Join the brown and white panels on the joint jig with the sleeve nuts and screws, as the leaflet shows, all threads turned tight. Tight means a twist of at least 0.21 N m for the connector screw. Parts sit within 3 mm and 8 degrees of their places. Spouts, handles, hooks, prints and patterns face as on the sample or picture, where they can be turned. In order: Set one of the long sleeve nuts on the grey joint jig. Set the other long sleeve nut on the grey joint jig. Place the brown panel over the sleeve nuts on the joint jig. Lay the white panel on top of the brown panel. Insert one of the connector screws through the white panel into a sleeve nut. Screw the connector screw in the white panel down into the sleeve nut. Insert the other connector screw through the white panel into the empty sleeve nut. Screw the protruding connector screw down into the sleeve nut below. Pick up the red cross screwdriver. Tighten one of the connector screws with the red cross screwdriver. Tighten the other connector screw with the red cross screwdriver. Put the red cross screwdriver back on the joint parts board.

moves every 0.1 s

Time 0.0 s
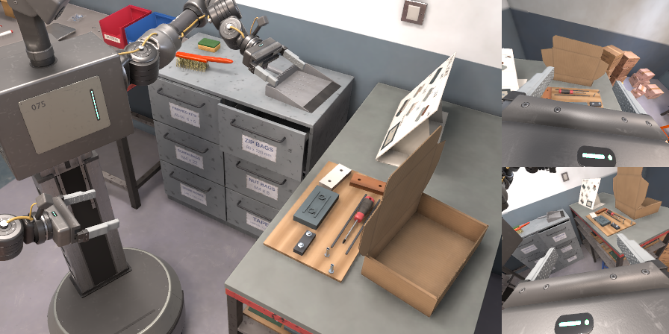C542 R412704441576524561563500422110e304716398 L523674539572524435433500426110e463664646

hold
B500500502
B500500507
B500500515
B500500524
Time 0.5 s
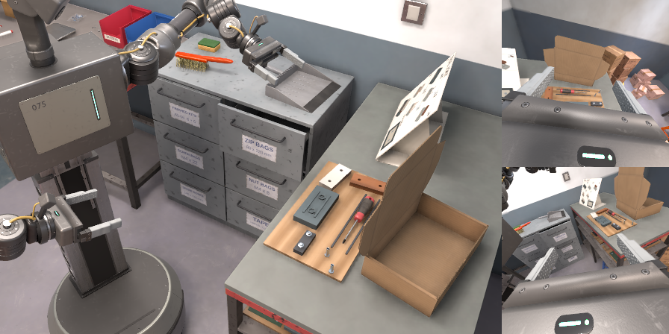C542 R413704442575524562564500423110e307716397 L523674541573524436434500425110e461664648

L500500502 B500500532
R501500501 B500500539
B500500546
L500500501 B500500552
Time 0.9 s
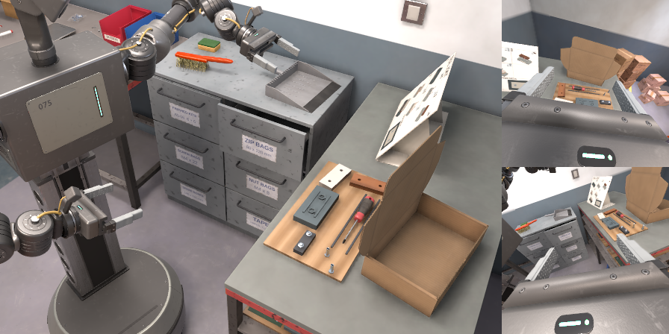C542 R424704450567524570572500430110e322716393 L521674560580524444443500418110e449664659

B500500559
B500500565
R500499501 B500500569
L499500501 B500500574
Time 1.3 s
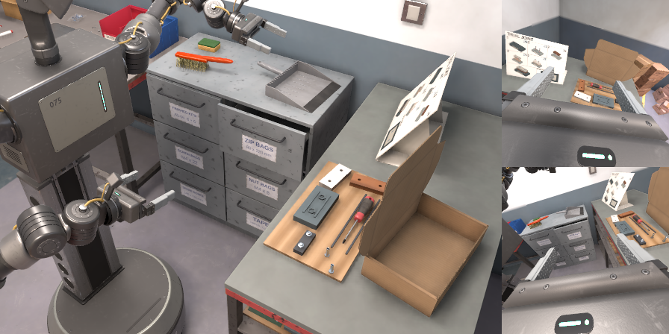C542 R439704464554524581583500444110e349716390 L515674590588524459458500409110e425664674

R500500501 B500500579
R500500501 B500500582
B500500585
B500500586
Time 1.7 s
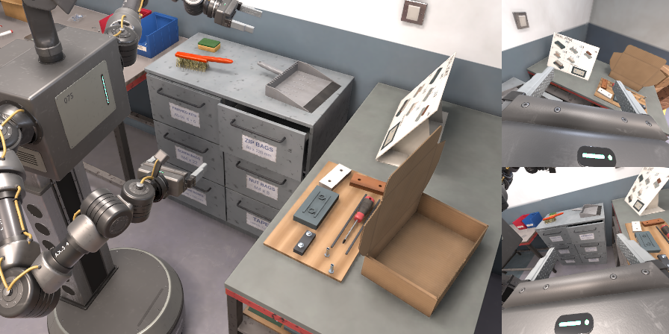C542 R454704486534524591594500465110e384716394 L499674627595524481480500402110e392664688

B500500588
L499499501 B500500588
B500500588
B500500588
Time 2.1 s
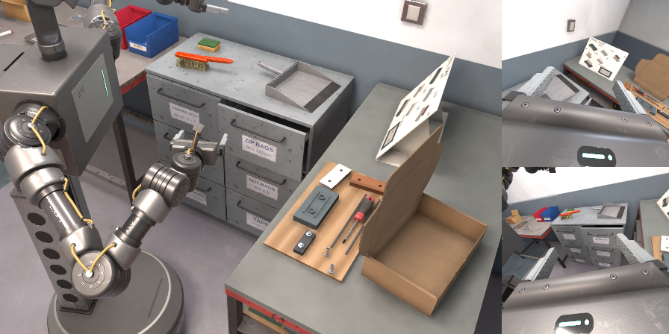C542 R464704514509524597600500490110e420716406 L472674661597524506506500400110e353664693

L500500500 B500500585
B500500583
B500500581
B500500577
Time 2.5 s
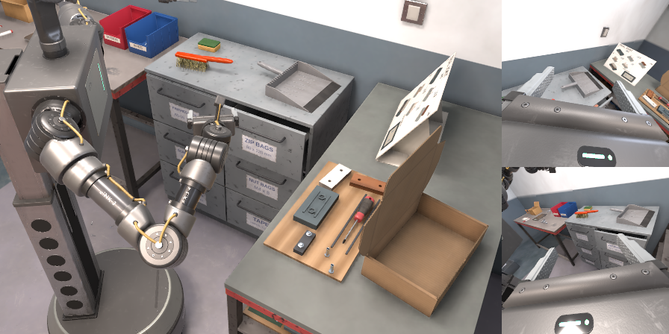C542 R467704541486524596599500514110e449716426 L440674686593524528529500404110e317665688

B500500572
L500500499 B500500568
B500500562
B500500556
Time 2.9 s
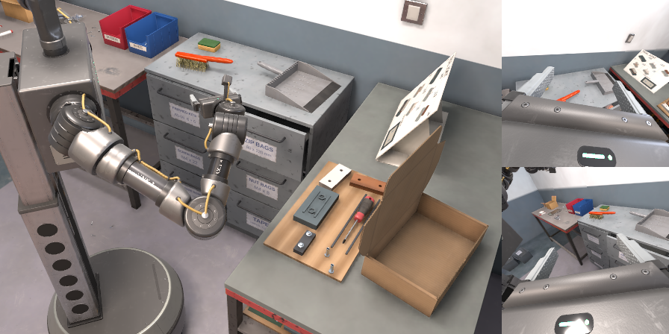C542 R465704564468524591594500533110e470716447 L409674700585524546548500412110e288665678

R500500499 B500500549
L501499499 B500500542
B500500535
R501500499 B500500528
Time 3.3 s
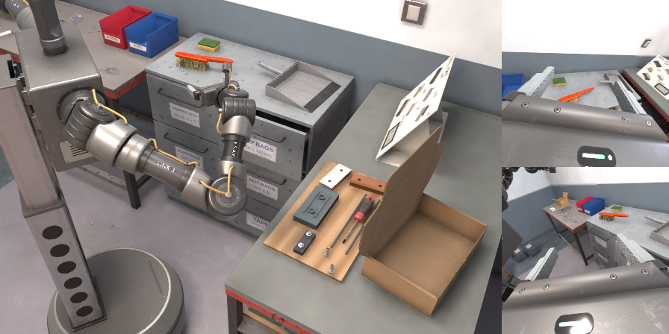C542 R461704577456524587589500545110e481716463 L388674706579524557558500419110e271664669

R501500499 L501500500 B500500520
B500500511
L502500499 B501500504
B508500500
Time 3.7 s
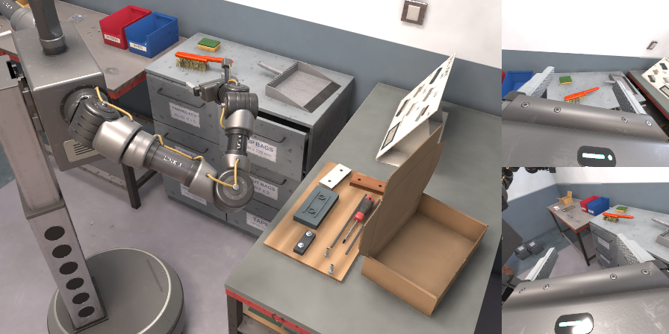C542 R459704581453524585588500548110e484716468 L382674707577524560561500421110e266664666

R501500499 B520500500
B534500500
B546500500
B555500499
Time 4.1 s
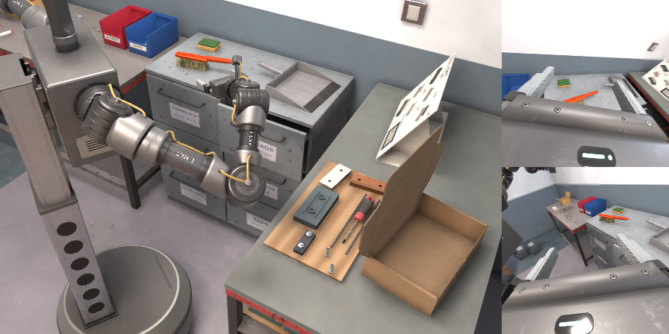C542 R469703587453524585588500548110e494716473 L392673712577523560561500421110e277664672

B561500499
B566500500
B567500500
B566500500
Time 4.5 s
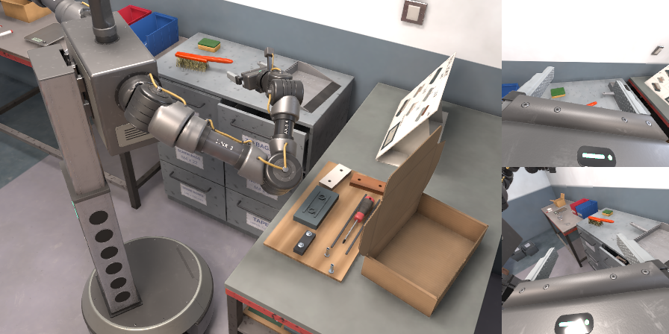C542 R490704598453524585588500548110e518716486 L413674723577524560561500421110e301664685

B562500500
B557500500
B547500500
B537500500
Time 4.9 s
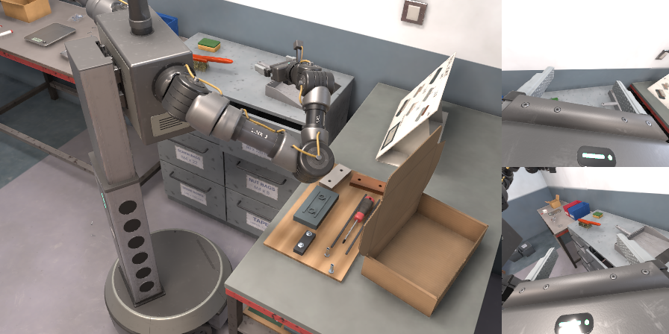C542 R515704611453524585588501548110e538716497 L438674737577524560561500421110e322664696

B524500500
B511500499
B503500496
B501500488
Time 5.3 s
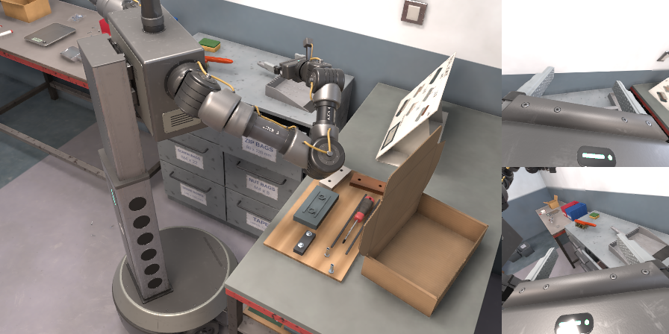C542 R520704614453524585588500548110e544716499 L444674740577524559561500421110e328664699

L498499499 B504500477
R502501500 L504501501 B506500465
R504502500 B508500456
B509500447
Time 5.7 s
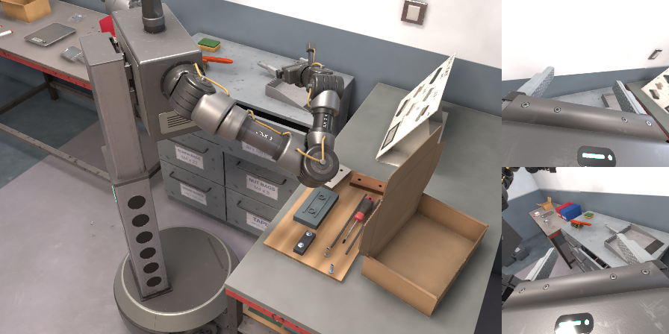C542 R525704605461524589592500540110e539716489 L461674737582524552554500416110e341664708

L500499498 B510499440
R499499498 B512499433
B513499427
L502500500 B514499422
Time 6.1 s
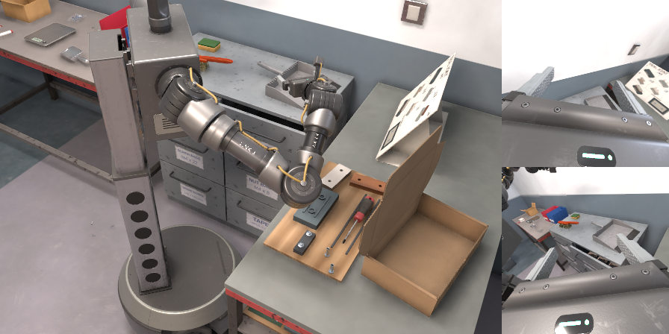C542 R533703584479524595598500522110e525716468 L495674727590524536537500407110e373664721

B514499418
B515499416
B515499416
R498499499 L499499499 B515499415
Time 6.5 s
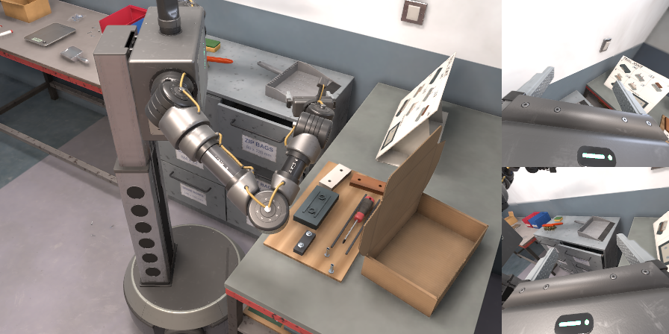C542 R539704558501524597600500498110e503716447 L535674705596524514514500401110e415664728

B514499417
B514499418
B513499424
B513499429
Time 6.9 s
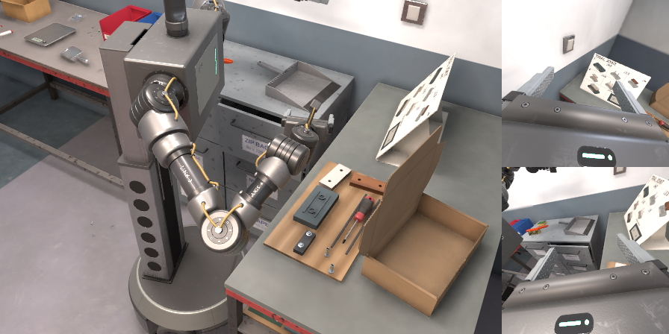C542 R538704531524524594597500475110e477716432 L568674675597524491491500400110e456664726

B512499435
L499500501 B510499443
R500500501 B508499451
R500500501 B507499461
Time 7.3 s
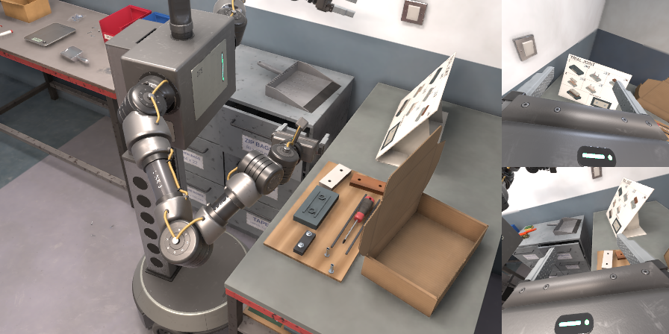C542 R533704512539524589591500459110e456716425 L588674649594524475474500403110e486664718

L498499502 B505499472
B503500482
L499500502 B502500492
R500499502 L498500502
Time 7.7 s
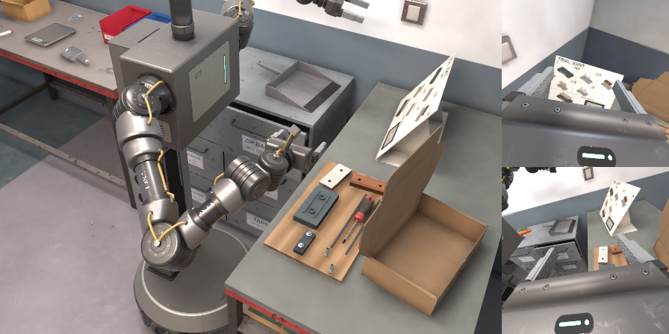C542 R531704506545524586589500454110e449716423 L593674640592524469469500405110e495664714

hold
hold
hold
hold
L500501498
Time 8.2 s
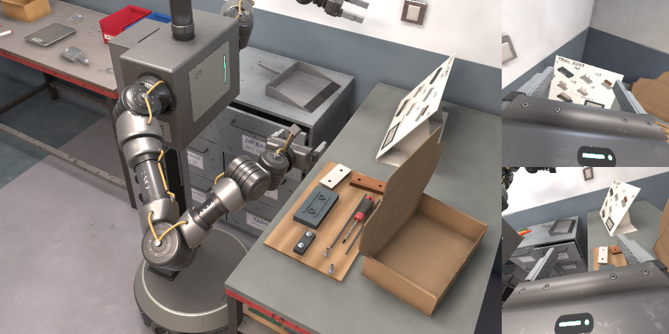C542 R531704506544524586589500454110e450716423 L593674640592524469469500405110e495664714

L502506495499501502500
L505513489498503504500e514506499
L508521482498505506500e522514499
L509528473498508508500e530517497
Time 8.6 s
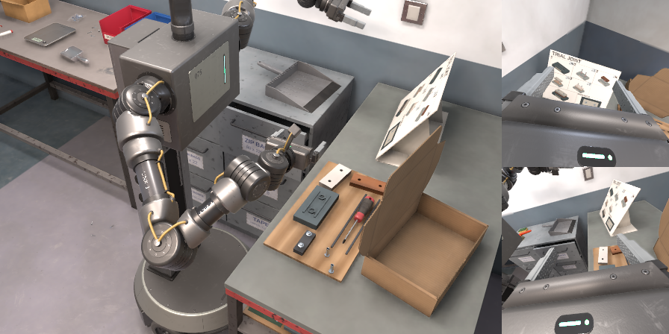C542 R531704506544524586589500454110e450716423 L594679635589528465464496407110e499666714

L509534465498510510500e539517493
L509540456498511512500e545518490
L506544448499513513500e552519485
L502547440500515514500e558518479
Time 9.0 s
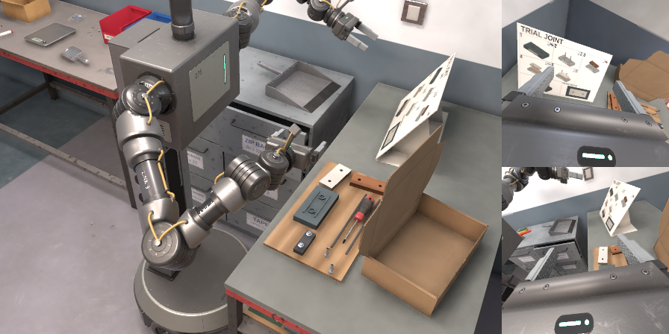C542 R531704506545524586589500454110e450716423 L597695619578540451452488413110e516673710

L497549433502517514500e561516472
L491550429504519514500e563515465
Re500500500 L485549428507520514500e563510459
L479548429509520513500e562505453
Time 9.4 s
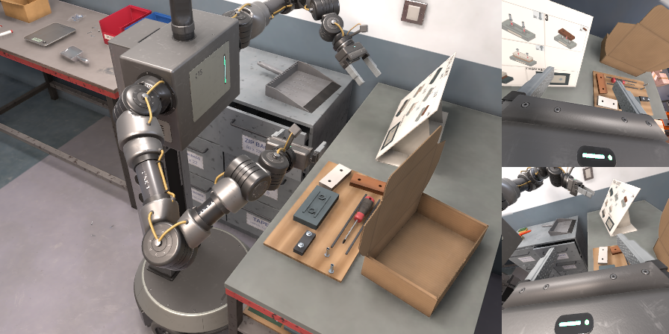C542 R531704506545524586589500454110e450716423 L594714592555556438435482426110e539679698

Re499499499 L475545434512520511500e557497448
Re499500499 L470545439514520510500e553493444
L470541449515520508500e547489442
L470537457516518506500e540486442
